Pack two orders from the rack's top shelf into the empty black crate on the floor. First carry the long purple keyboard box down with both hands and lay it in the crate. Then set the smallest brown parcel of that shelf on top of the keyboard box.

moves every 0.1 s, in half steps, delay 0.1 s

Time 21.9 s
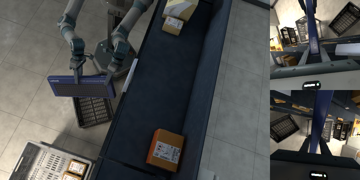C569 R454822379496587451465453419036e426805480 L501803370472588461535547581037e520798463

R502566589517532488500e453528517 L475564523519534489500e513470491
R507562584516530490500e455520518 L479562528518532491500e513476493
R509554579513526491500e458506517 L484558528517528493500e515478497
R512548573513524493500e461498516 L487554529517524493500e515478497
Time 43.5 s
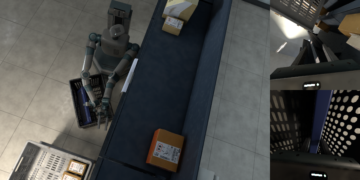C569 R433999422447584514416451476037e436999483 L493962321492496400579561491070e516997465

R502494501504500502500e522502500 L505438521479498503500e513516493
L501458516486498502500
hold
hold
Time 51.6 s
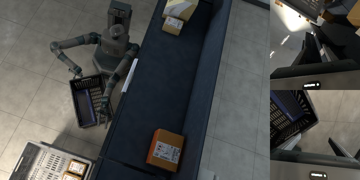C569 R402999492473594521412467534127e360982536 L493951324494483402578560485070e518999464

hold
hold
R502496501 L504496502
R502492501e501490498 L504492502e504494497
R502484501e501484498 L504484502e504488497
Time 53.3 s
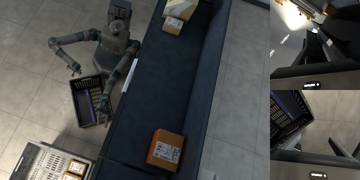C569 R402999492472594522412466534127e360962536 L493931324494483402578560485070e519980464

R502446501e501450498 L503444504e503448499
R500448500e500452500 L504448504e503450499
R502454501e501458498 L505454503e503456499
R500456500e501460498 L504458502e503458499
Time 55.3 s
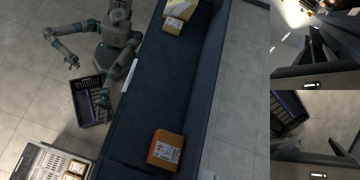C569 R402994492472594522412466534127e360922536 L493891324494483402578560485070e519940464

R502458501e501464498 L504460504e502462496
R502462501e499466497 L503464504e503464499
R502456501e499460497 L504456504e503456499
R501450503e499454497 L504450504e503450499
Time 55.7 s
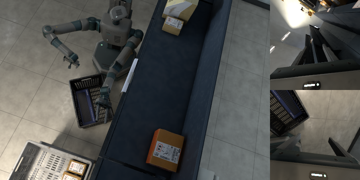C569 R402987492472594522412466534127e360915536 L493884324494483402578560485070e519933464

R502442501e501448498 L504442504e503442499
R502448501e501452498 L504448504e503448499
R502454501e501458498 L504454504e502454496
R502458501e499460497 L503458504e504458497
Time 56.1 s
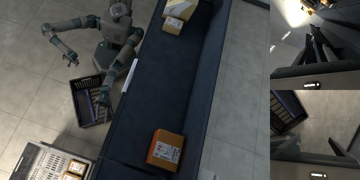C569 R402979492472594522412466534127e360907536 L493876324494483402578560485070e519924464

R502450501e501454498 L504450502e504450497
R502450501e501454498 L505450503e503450499
R502452501e501458498 L504452504e503452499
R502460501e499464497 L504460504e503460499
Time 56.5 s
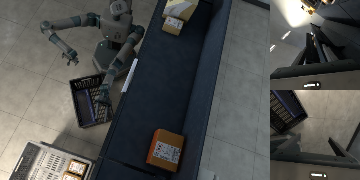C569 R401971492472594522412466534127e360899536 L493868323494483402578560485070e519917464

R502454501e500458496 L504456504e503456499
R502448501e499452497 L504450504e503450499
R504446502e501448498 L504446504e501448498
R503452504e501452498 L504450504e503450499
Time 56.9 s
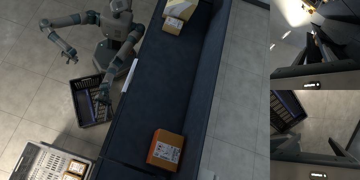C569 R401964492472594522412466534127e360892536 L493861323494483402578560485070e519909464

R501458503e502458496 L504458504e503456499
R502466501e500464496 L504466504e501464498
R502474501e499474497 L504474504e501476498
R502482501 L504482504e503482499
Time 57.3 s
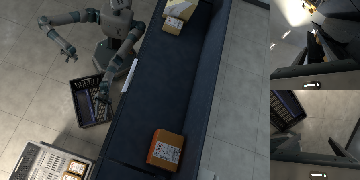C569 R401956492472594522412466534127e360884536 L493853324494483402578560485070e518902464

hold
hold
R504496502
hold
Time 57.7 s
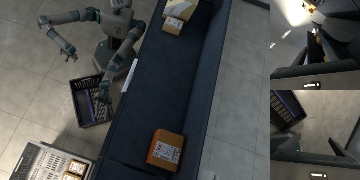C569 R401955492472594522412466534127e360882536 L493852324494483402578560485070e518900464

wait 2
R502496501
R502492501e501496498 L504492504e504492497
R502486501e501490498 L504486504e504486497
R502478501e502480496 L506476505e501478498
R502468501e499474497 L506468505e501470498
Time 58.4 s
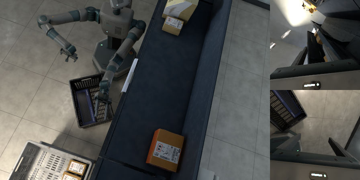C569 R401954492472594522412466534127e360881536 L493850323494483402578560485070e518899464

R502460501e499466497 L504460504e503460499
R501454503e501458498 L504454504e504452497
R503448504e501454498 L504448504e506446496
R504440502e501450498 L504440504e506440496
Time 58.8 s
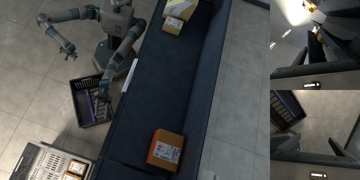C569 R401947492472594522412466534127e360875536 L493844324494483402578560485070e518893464

R502436501e501448498 L506438505e506438496
R502442501e501450498 L506442505e504442497
R502448501e501452498 L504448504e504446497
R502452501e502456496 L503454504e504450497
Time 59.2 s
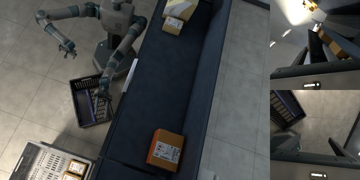C569 R401937492472594522412466534127e360866536 L493834324495483402578560485070e519884464

R502450501e502456496 L504452504e504450497
R502452501e502456496 L504454504e504452497
R504452502e502456496 L506452505e504452497
R504456502e500460496 L504456504e503454499
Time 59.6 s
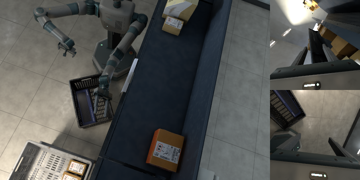C569 R401929492472594522412466534127e360858536 L493826323494483402578560485070e519876464

R504450502e500454496 L506450505e504448497
R502444501e499448497 L504446504e504444497
R502440501e501444498 L506440505e504440497
R501446503e501450498 L506446505e504444497
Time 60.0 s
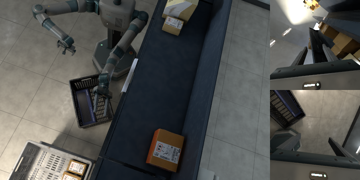C569 R401921492472594522412466534127e360850536 L493818323494483402578560485070e519868464

R503450504e501454498 L506448505e504446497
R502454501e502458496 L504454504e504452497
R502452501e502458496 L504452504e504450497
R502454501e502458496 L504454504e504452497
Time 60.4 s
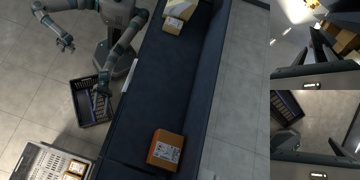C569 R401912492472594522412466534127e360841537 L493809323494483402578560485070e519859464

R504454502e502458496 L506456505e504454497
R504456502e502460496 L506458505e504456497
R504458502e502462496 L506460505e504458497
R504462502e500464496 L504462504e504460497
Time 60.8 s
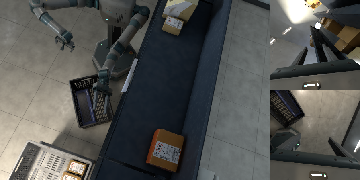C569 R401905492472594522412466534127e360834537 L493802323494483402578560485070e519852464

R502454501e500458496 L504454506e504452497
R502446501e500450496 L506446505e504444497
R502440501e501446498 L506438505e504438497
R503442504e501448498 L505442507e504440497
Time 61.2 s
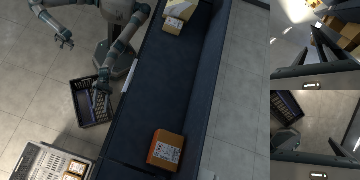C569 R401897492472594522412466534127e360826536 L493794323494483402578560485070e519844464

R503446504e501452498 L505446507e504444497
R504452502e502456496 L506454505e504450497
R504456502e502460496 L506458505e504456497
R504460502e502462496 L506460505e504458497
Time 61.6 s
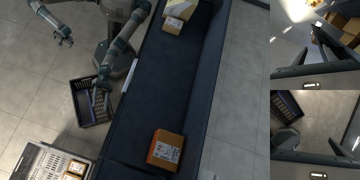C569 R401889492472594522412466534127e360817537 L493785323494483402578560485070e518835464

R502460501e500464496 L506460505e504458497
R502452501e500456496 L506452505e505450498
R504448502e500450496 L506448505e504444497
R504442502e502446496 L506442505e504440497
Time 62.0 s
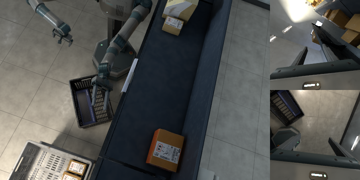C569 R401881492472594522412466534127e360810536 L493778323494483402578560485070e518828464

R503444504e502450496 L505444507e504442497
R504444502e502450496 L505444507e505442498
R504448502e502454496 L506450505e505446498
R504452502e502456496 L506452505e505450498
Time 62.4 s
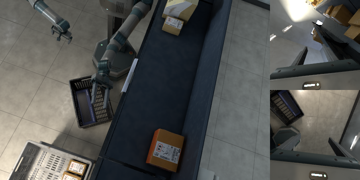C569 R401872492472594522412466534127e360801536 L493769323494483402578560485070e518819464

R502456501e502460496 L506458505e504454496
R502458501e502462496 L506458505e504456497
R504460502e500462496 L506460505e504456497
R503456504e500458496 L506456505e504452497
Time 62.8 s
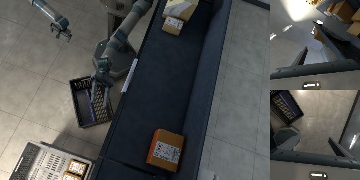C569 R401865492472594522412466534127e360794537 L493762323494483402578560485070e518812464

R503454504e500454496 L505454507e503450499
R504456502e500454496 L505456507e503454499
R504464502e502462496 L505464507e504462497
R504472502e502474496 L506474505e504468497
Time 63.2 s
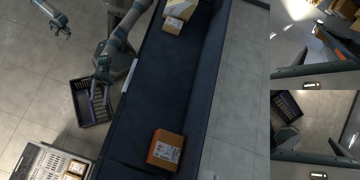C569 R401858492472594522412466534127e360786536 L493755323494483402578560485070e518804464

R504480502e502484496 L507482504e504478497
hold
hold
hold
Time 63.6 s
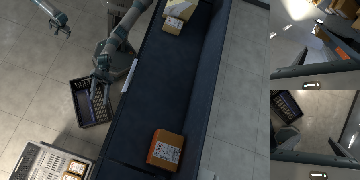C569 R401855492472594522412466534127e360782536 L493752323494483402578560485070e518801464

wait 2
L508494506
L512492508499500502500
L514488507
L520484505496498503500
L524478506496496504500
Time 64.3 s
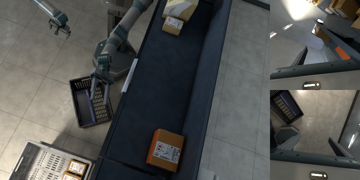C569 R401855492472594522412466534127e360782536 L494751323494483402578561485070e518801464

L529474506495496506500
L532470507494496508500
L534466508491496509500
L536462509489494508500e504484500
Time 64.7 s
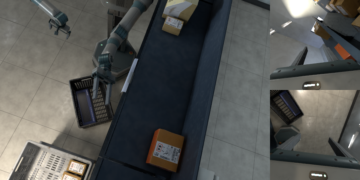C569 R401855492472594522412466534127e360782536 L497748323497480402576563485070e519799463

L539458511489494508500e502482501
L541454512488494510500
L545450514488494510500
L547448513487494512500e514480494
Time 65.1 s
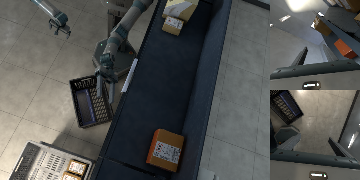C569 R401855492472594522412466534127e360782536 L502741324501474403574565483070e519797463

L548444515487496512500e511480496
L548444515485496512500e511478496
L549442518485498512500e508478497
L546440519483498512500e510476498
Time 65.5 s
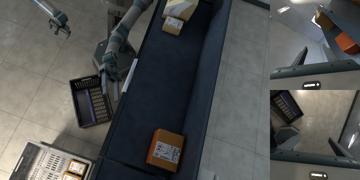C569 R401855492472594522412466534127e360782536 L510732325506467406570569480070e520794463

L546436524483500512500e509478496
L545438523486500511500e513478496
L546436524486500511500e515478497
L545438523486502511500e515476497
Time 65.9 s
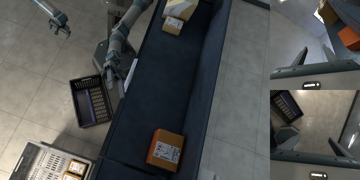C569 R401855492472594522412466534127e360782536 L516722327509459409565571474070e521789463

L542442524486504511500e512476495
L537442523487506509500e513478496
L534444522487508509500e515476497
L532446521489508508500
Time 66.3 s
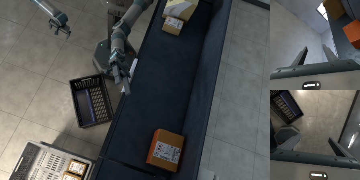C569 R401855492472594522412466534127e360782536 L522712329510452413560573467070e522785463

L530450520491510509500
L528454516494512508500
L526456515494514508500
L523464512496514507500e521476495
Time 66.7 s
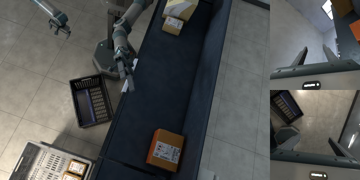C569 R401855492472594522412466534127e360782536 L526703331508447415554573459070e523780463

L522468509501514507500e521476495
L522476505504514509500
L521478502506516510500
L521486499511516510500e521468497
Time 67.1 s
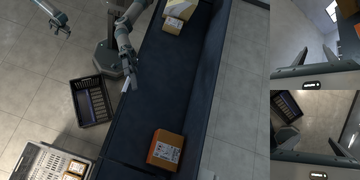C569 R401855492472594522412466534127e360782536 L529698331503447415548575454070e525775463

L520492497512516511500e523470498
L521498495516514513500e522470500
L522506491518514514500e522468500
L522512491520512514500e520466501
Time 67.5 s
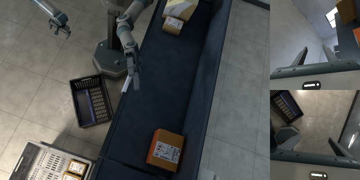C569 R401855492472594522412466534127e360782536 L532696330498453412539581456070e527770464

L525518490523510516500e521466502
L530522490525508517500e522466505
L533528492527508518500e521466504
L537532494528506521500e520466505
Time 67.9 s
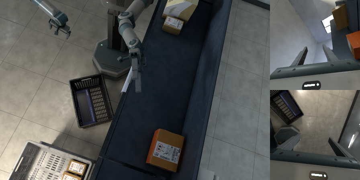C569 R401855492472594522412466534127e360782536 L536699328496464407528589464070e529765465

L540538496529502522500e518468505
L542540497529498522500
L545542500529496522500
L547542504528494523500
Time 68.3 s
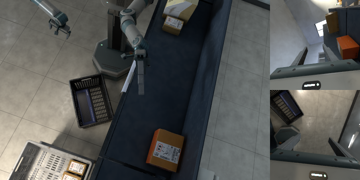C569 R401855492472594522412466534127e360782536 L541705326498479402516596479070e531759466

L550544507528492525500e517472506
L554544512528490525500e517472506
L555542515528486525500e519476507
L557542520526484524500e516474504
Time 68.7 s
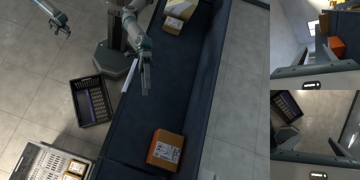C569 R401855492472594522412466534127e360782536 L549712326503495400503600495070e532754468

L558540523526482524500e518478505
L559538525524480523500e518480505
L560536528522478522500e519482503
L562532529518478522500e519484503
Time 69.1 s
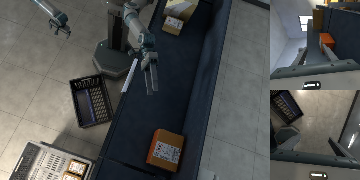C569 R401855492472594522412466534127e360782536 L558719328513511401488599510070e534749470

L560528533516476522500e517484502
L559526534514476521500e515486501
L556522535513474518500e517486502
L556520535512474517500e517488502
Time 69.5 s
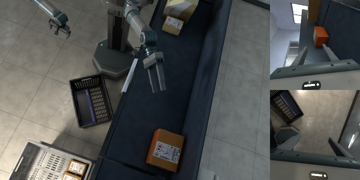C569 R401855492472594522412466534127e360782536 L567725333523524406473595517070e535745472

L553516536510474516500e518488500
L551512537508476515500e515490501
L548510538507476513500e513492500
L545508536505478512500e514492498
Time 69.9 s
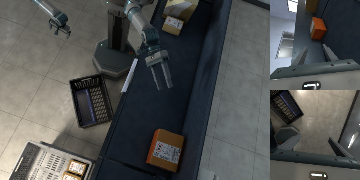C569 R401855492472594522412466534127e360782536 L576728338534532412462591518070e536742474

L543504535504478511500e514492498
L539504533504480511500e514494498
L538502531503480508500e513496497
L535500529501482507500e513496496
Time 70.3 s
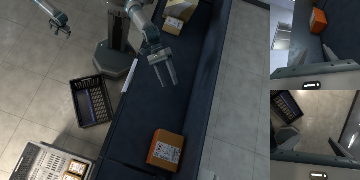C569 R401855492472594522412466534127e360782536 L582729343543537418454587515070e537740475

L531498527502484505500e513498497
L528498525500486504500e512500495
L522498522500488504500e512500495
L521498520500488504500e513502496
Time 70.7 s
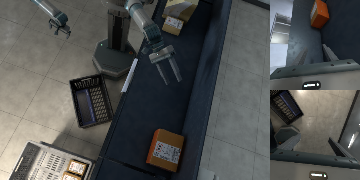C569 R401855492472594522412466534127e360782536 L587729347550539422449586510070e538738476

L518498518498490504500e510500494
L515498514499492502500
L512498511
hold
